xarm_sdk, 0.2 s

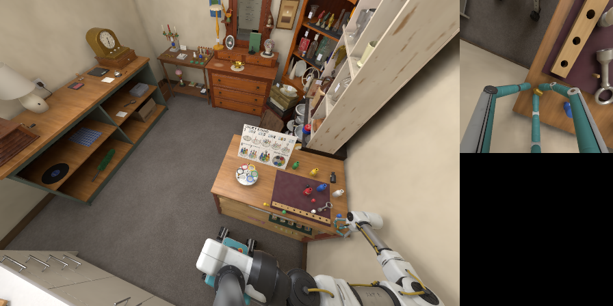R 447 -612 813, 0 0 -100, 100 -5 0, 19, tips 0 -21 200, 11 5 200, -13 6 200. Base. Camera 43 13 1971, 51 21 -83, 37 -93 -1
arm.set_servo_cartesian([447.2, -611.8, 812.8, -179.9, 0.0, 87.4])
arm.set_gripper_position(91)
arm.move_thumb(0.0, -21.0, 199.6)
arm.move_index(11.3, 5.4, 200.3)
arm.move_middle(-12.6, 5.6, 200.4)
base.move(0.0, 0.0, 0.0)

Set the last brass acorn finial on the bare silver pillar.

arm.set_servo_cartesian([447.3, -611.7, 812.6, -179.9, 0.0, 87.4])
arm.set_gripper_position(19)
arm.move_thumb(0.0, -21.3, 199.0)
arm.move_index(-0.6, 5.5, 196.8)
arm.move_middle(0.2, 5.0, 196.9)
base.move(0.0, 0.2, 0.0)
